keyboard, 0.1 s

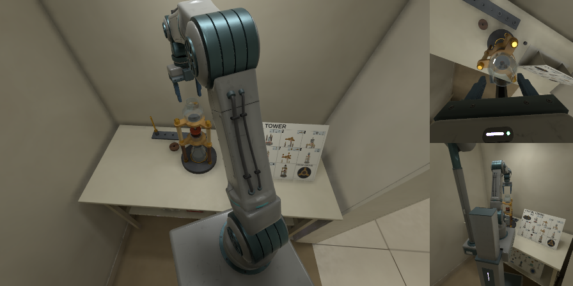R -98 430 573, 7 99 -14, 90 0 44, 70. Base. Head -19 52. Camera 861, 0 79 62, 100 0 0

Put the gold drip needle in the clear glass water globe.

> a10 r2 w9 i1 q1
